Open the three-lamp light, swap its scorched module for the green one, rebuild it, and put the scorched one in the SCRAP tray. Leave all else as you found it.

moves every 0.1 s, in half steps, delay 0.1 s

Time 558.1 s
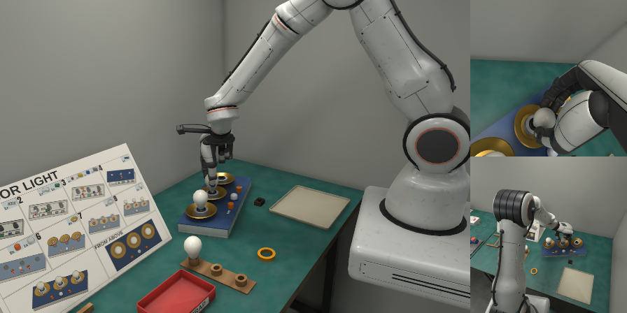C522 R478624513499600499499500600035t521535676i534591678m509592677r486558585l470557577e551490446

R502500501501600498500t503518496i499491498m500493498r499501496l500501497
R500500500501598498500
R500500500499598497500
R500500500498600499500r500502498l500501498
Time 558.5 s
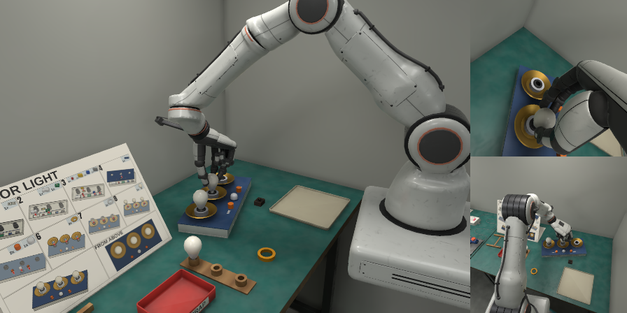C522 R478624513499600501561500579035t520536676i534590678m509592677r486558581l469559574e540500449

R501500503498600499500
R501500503498598499500
R501500503499600502500
R501500503499600502500
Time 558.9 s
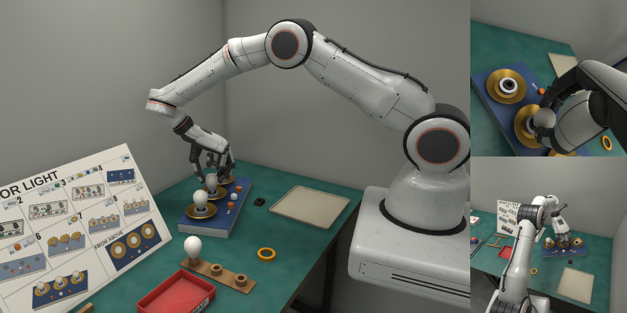C522 R479624513501600501599499515034t520536676i534591678m509593678r486560580l469560572e531519458

R502500501497598501500
R502500501498600504500
R502498501498600504500
R504498502498596504500
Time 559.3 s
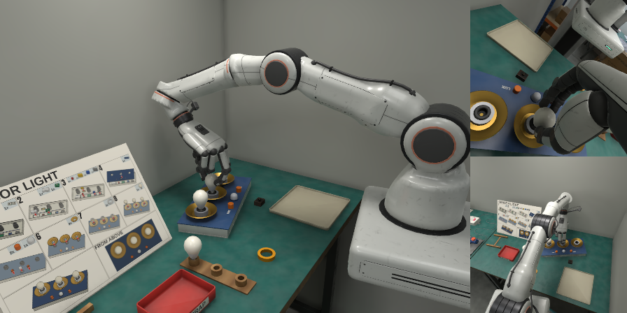C522 R479624513501600501582500442034t521537676i534591678m509593678r486560580l469560572e531533470

R504498502498594504500t503516496r499501499
R504498502498568504500t501508499i499495499m500496499r500501500
R504498502498530504500t500499500i500501500m500501500r500499500
Rr500499500
